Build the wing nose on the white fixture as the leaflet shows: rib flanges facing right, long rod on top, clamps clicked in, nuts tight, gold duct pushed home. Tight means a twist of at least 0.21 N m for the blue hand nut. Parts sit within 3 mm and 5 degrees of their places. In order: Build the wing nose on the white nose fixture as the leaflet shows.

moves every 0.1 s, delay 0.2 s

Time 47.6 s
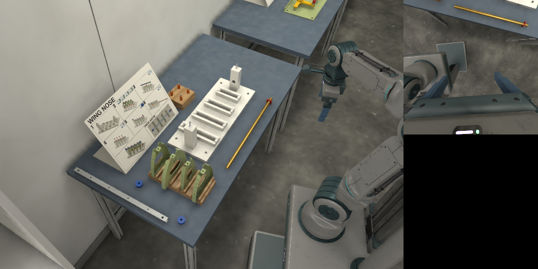C551 R605715455500600500522501598110e628644371

hold
B500500502
B502500506
B503500513
B505500520
B507500527
B508500533
R499500500 B509500539
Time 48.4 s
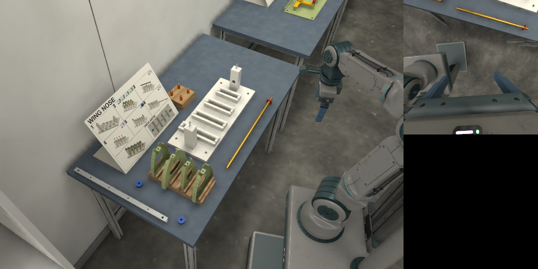C551 R602715455500600500519501598110e627644372

B511500545
B513501550
B514501555
R499500500 B515501560
B516501564
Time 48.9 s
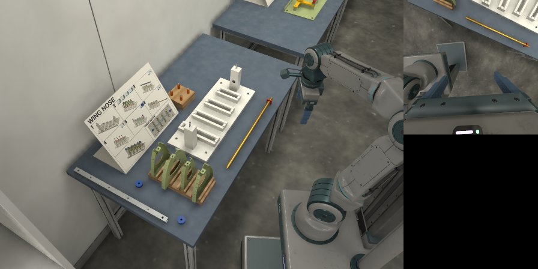C551 R585715452500600499504501600110e622644373

B518501569
B519501573
B519501577
B520502580
B521502583
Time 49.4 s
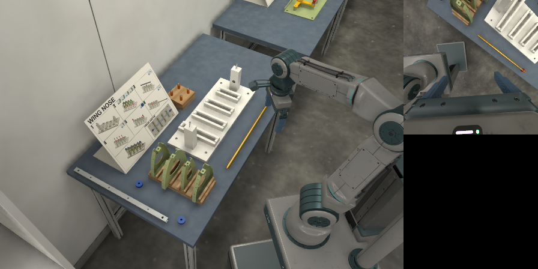C551 R558715442500600499480501598110e613644375

B521502584
B521502585
B522502587
R500500499 B523502588
B523502588
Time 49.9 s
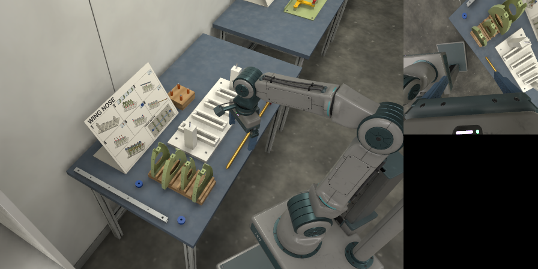C551 R530715421500600500452501587110e603644373

B522502587
B521502586
B521502584
B521502583
B521502581
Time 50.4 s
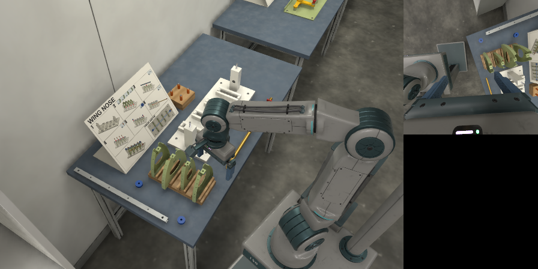C551 R508715390500600500426501567110e593644369

B520502578
B519502574
B518502571
B517502567
B516502563
